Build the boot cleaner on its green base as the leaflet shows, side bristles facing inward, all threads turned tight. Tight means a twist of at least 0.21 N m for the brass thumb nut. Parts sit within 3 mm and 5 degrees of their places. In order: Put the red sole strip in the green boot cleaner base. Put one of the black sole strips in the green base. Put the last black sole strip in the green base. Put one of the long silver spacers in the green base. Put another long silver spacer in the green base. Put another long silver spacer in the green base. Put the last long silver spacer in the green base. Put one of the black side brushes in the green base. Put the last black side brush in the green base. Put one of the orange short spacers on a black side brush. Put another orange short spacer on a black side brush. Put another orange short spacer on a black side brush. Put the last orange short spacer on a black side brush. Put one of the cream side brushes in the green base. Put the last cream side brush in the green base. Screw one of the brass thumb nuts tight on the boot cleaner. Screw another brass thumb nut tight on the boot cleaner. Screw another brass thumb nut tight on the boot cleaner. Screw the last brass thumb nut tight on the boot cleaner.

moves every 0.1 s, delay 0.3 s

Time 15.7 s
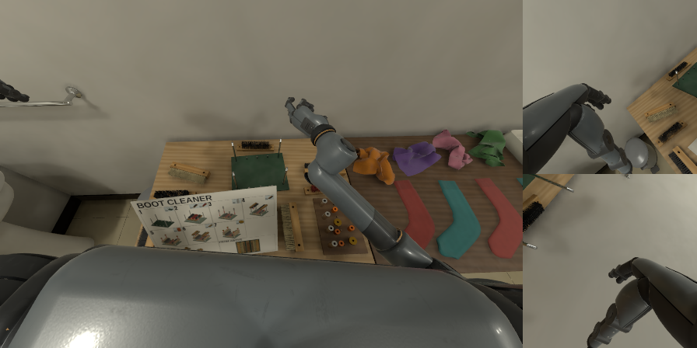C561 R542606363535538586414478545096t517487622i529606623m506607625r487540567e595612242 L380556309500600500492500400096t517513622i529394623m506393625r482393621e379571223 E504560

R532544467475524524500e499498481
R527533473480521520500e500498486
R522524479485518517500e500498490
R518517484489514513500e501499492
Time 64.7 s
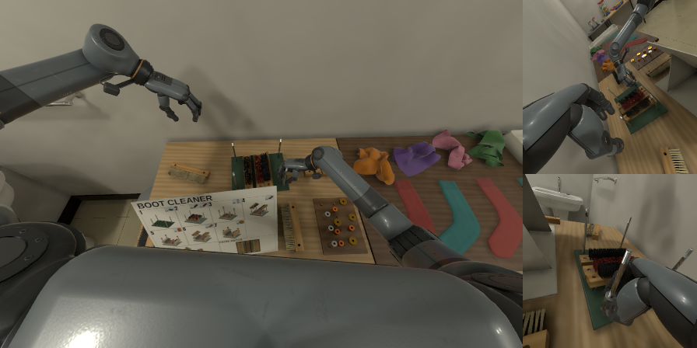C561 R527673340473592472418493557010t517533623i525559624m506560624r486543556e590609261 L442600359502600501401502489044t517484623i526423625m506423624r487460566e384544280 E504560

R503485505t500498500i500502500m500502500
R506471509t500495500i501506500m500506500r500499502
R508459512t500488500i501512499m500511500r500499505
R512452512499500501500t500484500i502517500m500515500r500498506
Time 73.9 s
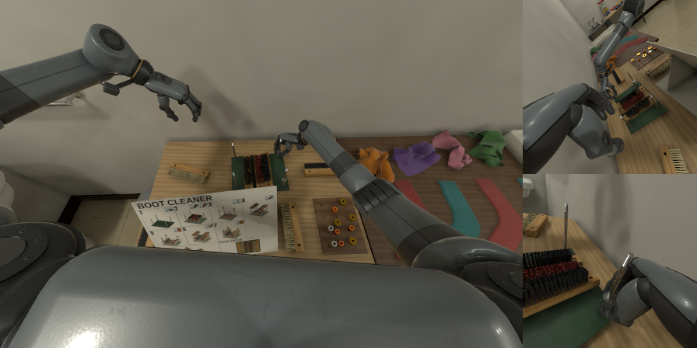C561 R524672378470594485435492576010t517531623i525560625m506556624r486543556e571600286 L442600359502600501401502489044t517484623i526423625m506423624r487460566e384544280 E504560

Ri500501500m500501500
R501498501t500499500i500502500m500502500
R502493502t500499500i500502500m500503500
R504486503t500498500i500503500m500503500
R506474505t500492500i501508500m500512500r500499504
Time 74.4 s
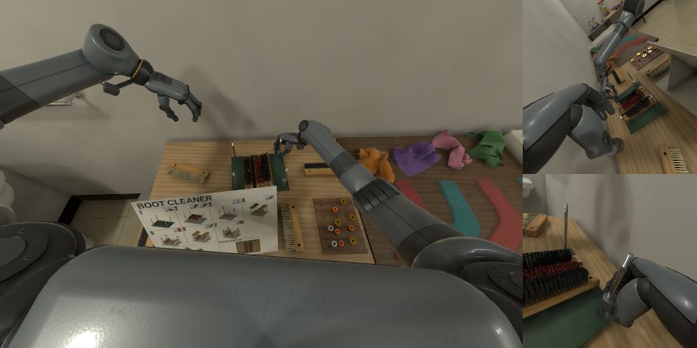C561 R524672378470594485435492576013t517529623i525560625m506557625r486543556e571600287 L442600359502600501401502489044t517484623i526423625m506423624r487460566e384544280 E504560

R509462507t500487501i501513500m500516500r500499505
R511453507t500486501i501515500m500518500r500499505
R514452504499499500500t500491500r500499506e522489501
R518460490498496501500t500497500r500499505
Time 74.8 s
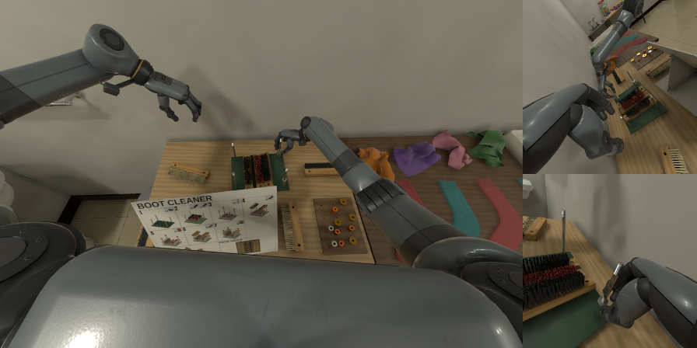C561 R525666379471594485435492576020t517526623i525565625m506562625r486542557e574599286 L442600359502600500401502489044t517484623i526423625m506423624r487460566e384544280 E504560

R521471474497494502500r500499504
R522487460497493502500
R521498454497492502500r500500501
R520506451496491502500
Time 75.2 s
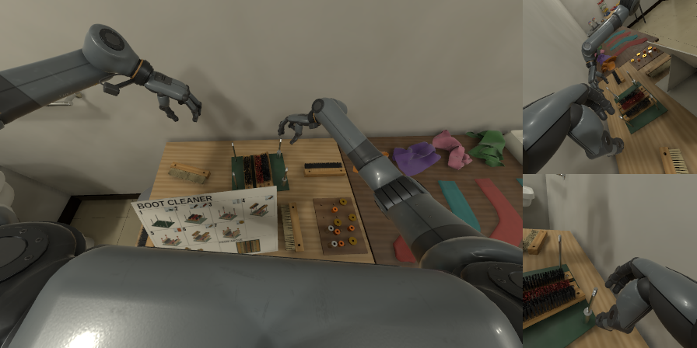C561 R531646379471594483434493574049t517514624i526579625m506579625r487541564e584596285 L442600359502600500401502489044t517484623i526423625m506423624r487460566e384544280 E504560

R519508452496491502500
R518508452496491502500
R519508451496492501500
R519508451496492501500
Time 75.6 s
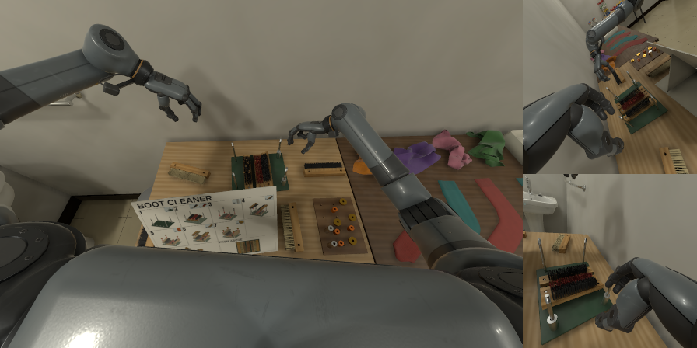C561 R540644361471593476426494567049t517514624i527579625m506580625r487540566e596599273 L442600359502600500401502489044t517484623i526423625m506423624r487460566e384545280 E504560

R519508451496491501500
R519508451496491502500
R519508451496491502500
R519508451495492501500
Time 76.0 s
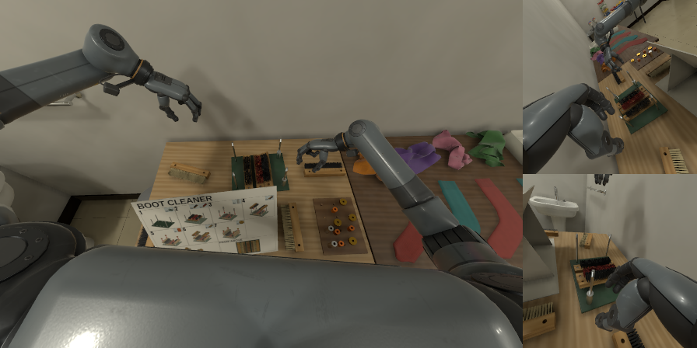C561 R548647340473591468419496558049t517514624i527579625m506580625r487541566e605600258 L442600359502600500401502489044t517484623i526423625m506423624r487460566e384545280 E504560

R519508451495492500500
R519508452496491500500
R518508452496491501500
R518512453496492501500
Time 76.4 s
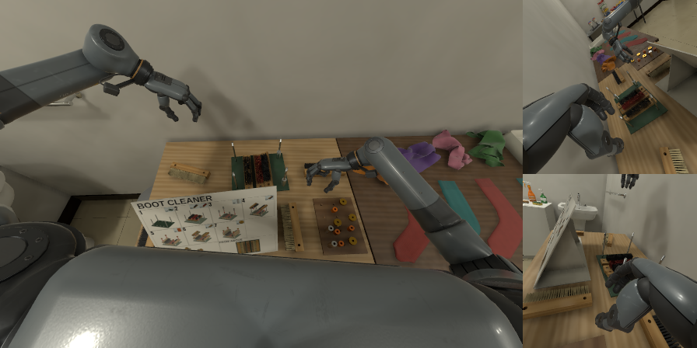C561 R556650319476589460412498547049t517514624i527579625m506580625r487541566e611598244 L442600359502600500401502489044t517484623i526423625m506423624r487460566e384545280 E504560

R517519456496493500500
R512525468497494500500
R507529481
R504525492499498500500
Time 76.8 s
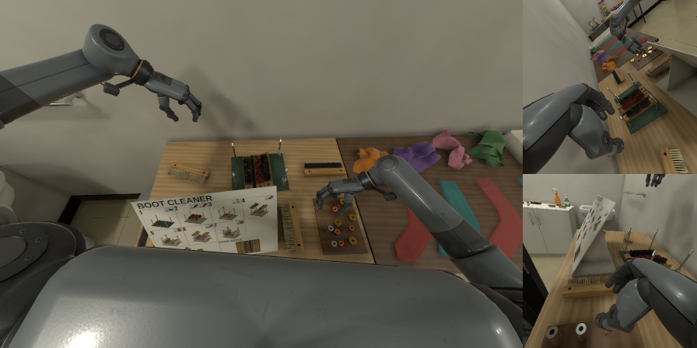C561 R564653298481586453407500536049t517514624i527579625m506580625r487541566e616594231 L442600359502600500401502489044t517484623i526423625m506423624r487460566e384545280 E504560

R501517497
R500508500
hold
R500500500
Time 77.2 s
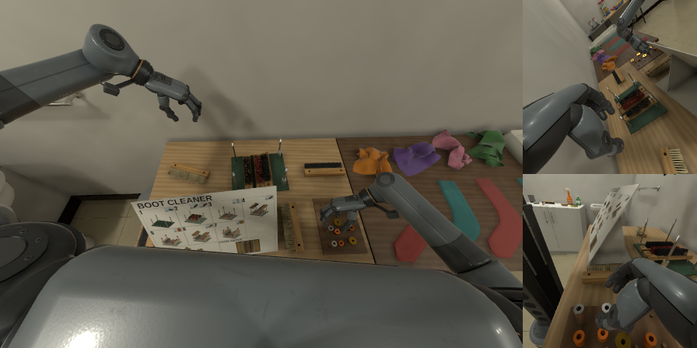C561 R568664288484585449405500531049t517514624i527579625m506580625r487541566e615595227 L442600359502600501401502489044t517484623i526423625m506423624r487460566e384544280 E504560

hold
R500501500t500503500i500496500m500497500
R500508500t500505500i499494500m500495500
R500515500501501500500t500505500m500495500
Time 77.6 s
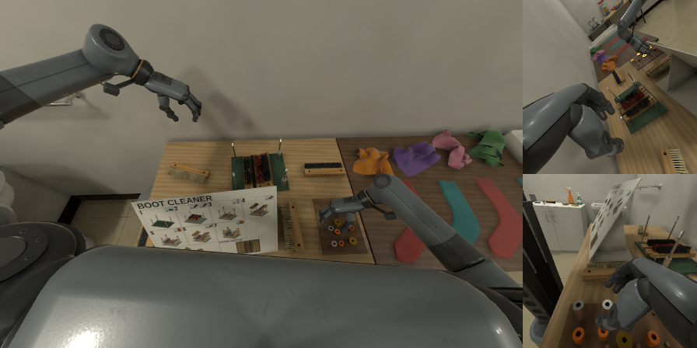C561 R568666288484585449405500530049t517514624i527579625m506580625r487541566e614595227 L442600359502600501401502489044t517484623i526423625m506423624r487460566e384545280 E504560

R500516500t500505500i499493500m500495500
R499514500t500504500i499493500m500495500
R499508500t500505500i499493500m500495500
R500503500t500505500i499493500m500494500
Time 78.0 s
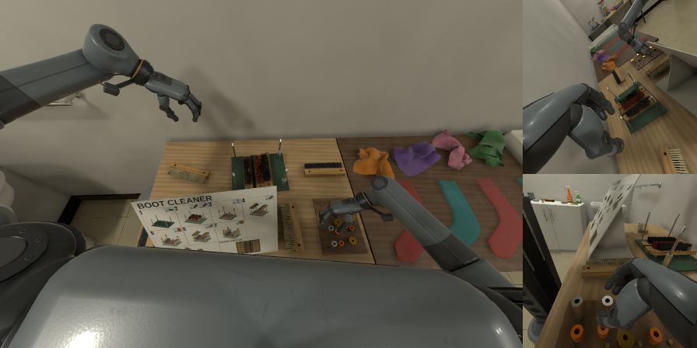C561 R568670288484585450405500531039t517519624i526574625m506575625r487541566e613597227 L442600359502600501401502489044t517484623i526423625m506423624r487460566e384544280 E504560

Rt500505500i499493500m500494500
Rt500505500i499493500m500494500
Rt500505500i499493500m500494500
Rt500506500m500494500
